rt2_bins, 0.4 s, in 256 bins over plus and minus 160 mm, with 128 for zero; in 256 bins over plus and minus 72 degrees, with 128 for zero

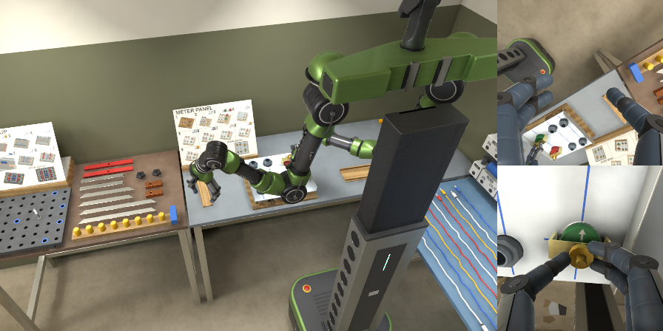R 416 142 112, -1 -2 -100, 17 -98 2, 19, tips 0 -19 145, 12 17 146, -12 18 146. L 152 636 379, 0 0 -100, 67 74 0, 64, tips 0 41 145, 12 -40 146, -12 -40 146. Base. Camera -834 703 1423, 71 -17 -68, -25 -97 -2

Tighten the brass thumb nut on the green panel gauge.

0 129 128 129 128 127 73 246 128 129 127 128 128 128 128 128 128 128 128 128 128 128 128 126 128 128 128 128 128 128 128 128 128 128 128 128
